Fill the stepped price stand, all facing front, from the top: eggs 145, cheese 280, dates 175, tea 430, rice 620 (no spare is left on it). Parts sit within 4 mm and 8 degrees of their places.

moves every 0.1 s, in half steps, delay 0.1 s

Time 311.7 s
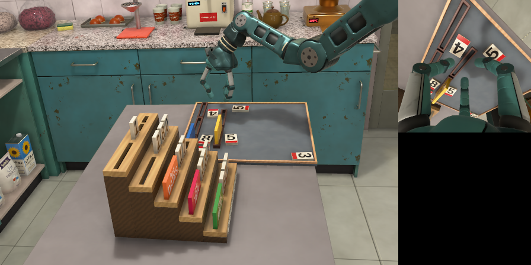C527 R507639587493600499600507494046t500468653i527516653m473516652e571592536

R537552554504518504500
R518542522504508502500
R504526502502502500500
hold
hold
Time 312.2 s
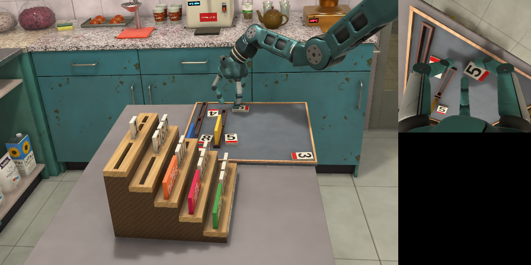C527 R514649597491600501598509483046t500468653i527516653m473516652e576592540

hold
R500510498
R500518498
R500520498
R500516500
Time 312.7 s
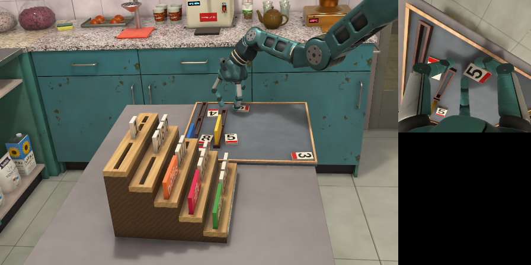C527 R514652596491600501598509483046t500468653i527516653m473516652e576592540

R500510500
R500506500t500503500i497498500m502499500
R500508500t500505500i496497500m504498500
Rt500505500
R500510498t500505500i496497500m504498500
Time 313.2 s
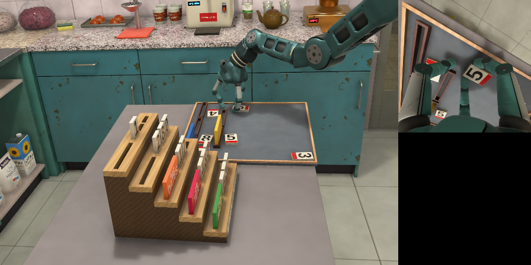C527 R514653597491600502598509483041t500472653i525514653m474515652e576591540

Rt500502499i497498499m503498499
Rt500502498i495497498m505497498
R500508498t500501499
R500500498
R500494498
R500484500
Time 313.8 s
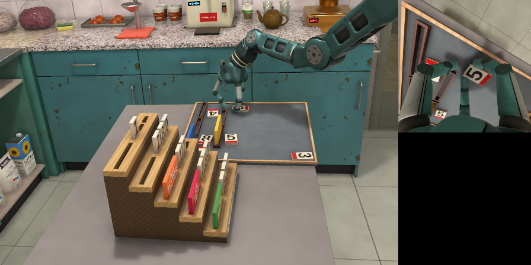C527 R514653596492600502598509483037t500476651i524514652m475514652e576592540

R500480500
R500480500
R500486500
R500492500
hold
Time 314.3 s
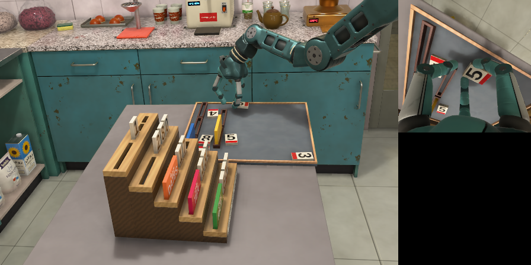C527 R514649596491600502598509483037t500476651i524514652m475514652e576592540

hold
hold
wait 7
R500498500
R500488500e500490500
R500474500e500474500
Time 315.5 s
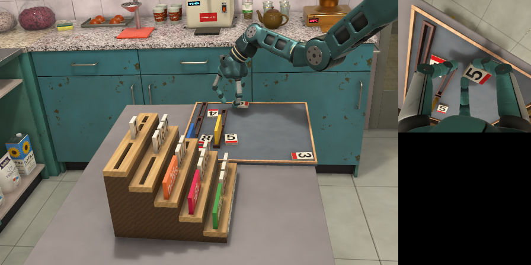C527 R514648596491600501598509483037t500476651i524514652m475514652e576592540

R500460500e500462500
R500448500e500458500
R500450500e500458500
R500456500e500460500
R500462498e500462500
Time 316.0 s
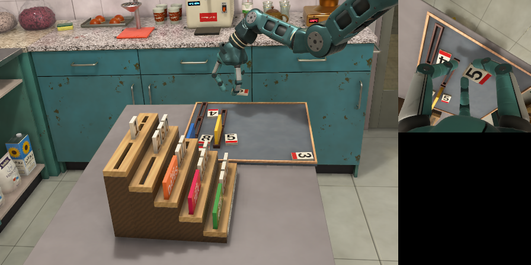C527 R514636597491600502598509483037t500476651i524514652m475514652e576583540

R500462500e500462500
R500462500e500462500
R500462500e500462500
R500468500e500462500
R500478500e500464500
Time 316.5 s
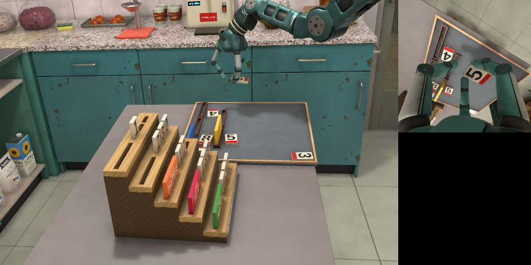C527 R514626597491600502598509483037t500476651i524514652m475514652e576572540

hold
hold
hold
hold
hold
hold
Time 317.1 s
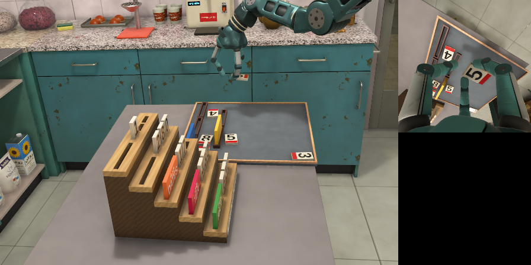C527 R514624597491600502598509483037t500476651i524514652m475514652e576568540

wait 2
R512506482500492498500
R526512462500484498500
R547522435498470498500
R565528413498460496500
R575532399500454496500
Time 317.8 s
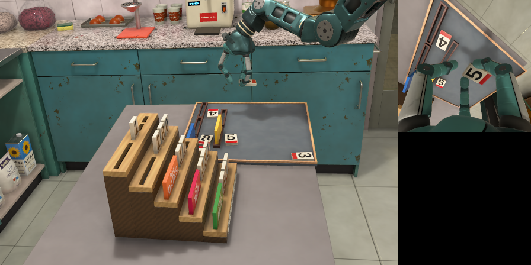C527 R524628583493600500600507504037t500476651i524514652m475514652e584578531

R579530393500452496500
R579530393500452496500
R579530393500452498500
R579530393500452498500
R579530393500452498500
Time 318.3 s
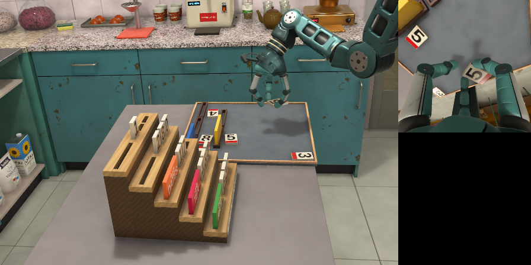C527 R543636557495600499590505543037t500476651i524514652m475514652e597589513

R579528393500454498500
R579530395500454498500
R569540409498460498500
R555548429498470496500
R531542458498484496500
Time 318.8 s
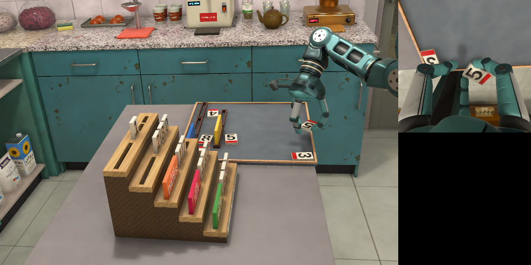C527 R564645530497600498566504575037t500476651i524514652m475514652e612594491

R510534484498494498500
R500524500
R500518502
R500512500
R500510498
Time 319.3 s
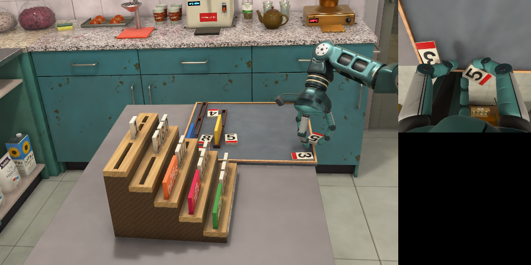C527 R566653526498600497562503579037t500476651i524514652m475514652e615593487

hold
R500502500
R500488500
R496474496498498500500
R476464480492490504500
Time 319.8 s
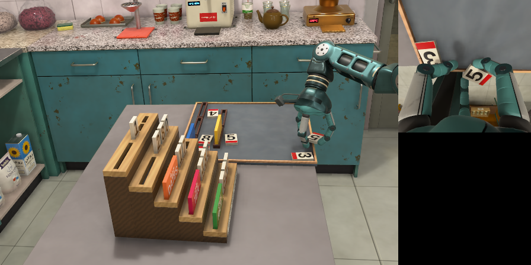C527 R566652526498600497562503579037t500476651i524514652m475514652e615593487

R450462461486480508500
R425474441480472510500
R409488425476466510500
R403496419474462510500
R403498417474464512500
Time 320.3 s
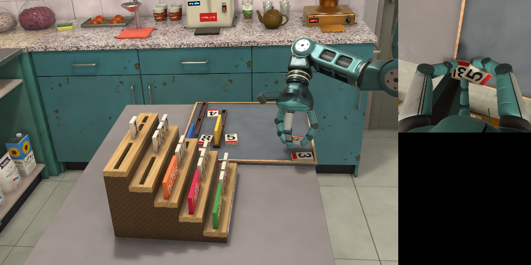C527 R548645511494598480540521589037t500476651i524514652m475514652e610593493

R405500419476466512500
R413504425480470510500
R439516451486480506500
R464528478492490504500
R484528498
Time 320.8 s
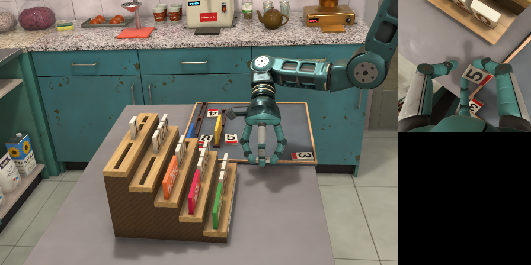C527 R527647492495592462514538591037t500476651i524514652m475514652e592590501

R498520508500498502500
R502506510504500502500
R502494508510500500500
R502484508518500498500
R502480510524500496500
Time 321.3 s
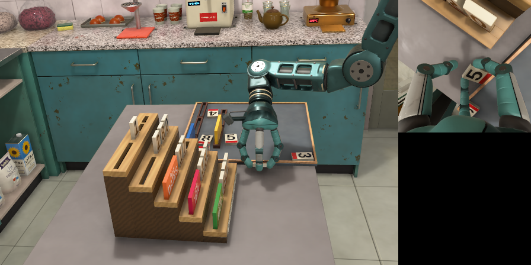C527 R526649494495594466513534593037t500476651i524514652m475514652e590590502

R502482514526500496500
R502486518526500496500
R502492522526500496500
R504498522524500496500
R504500520522500496500
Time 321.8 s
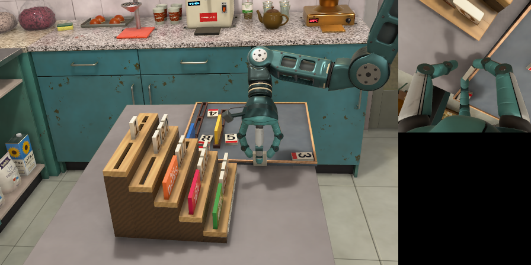C527 R527646500498599490514510599037t500476651i524514652m475514652e592591499

R502502514516500496500m504498499
R500502508508500498500t500498500i498499499m502499499
Rt500494501i502501500m499501500
Rt500491501i504503500m497502500
Ri504503501m496502501
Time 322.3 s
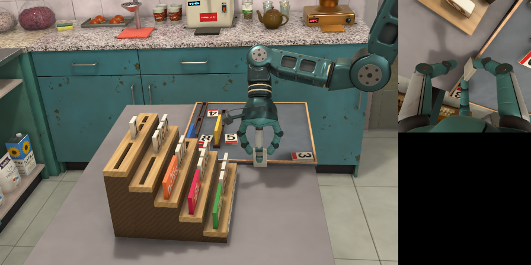C527 R527646503500600500514500599041t500472652i525515652m474515652e592591498

Ri503502500
hold
R502498508
R504496516500502500500
R502496516500506500500
